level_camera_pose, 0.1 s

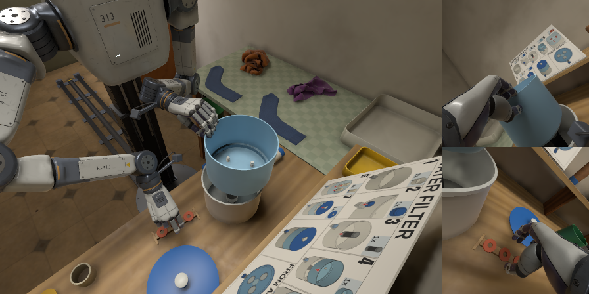R -169 718 318, 0 100 0, 55 0 -84, 54, tips 15 12 124, 24 81 125, 6 82 126, -10 40 66, -21 39 60. L -52 483 471, 60 70 -40, -58 72 38, 5, tips 15 -36 124, 20 -60 125, 3 -53 125, -12 -55 122, -28 -67 109. Base. Camera 781, -2 75 66, 100 2 0
R458679330500600500555500416054t500500500i500500500m500500500r500500500l500500500 L487621368560570460442572538005t500500500i500500500m500500500r500500500l500500500 B500500500

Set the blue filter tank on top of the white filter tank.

Ri500501500r500500499 L483620365562568461442573536000t500483494i500508497m501504498r500504498
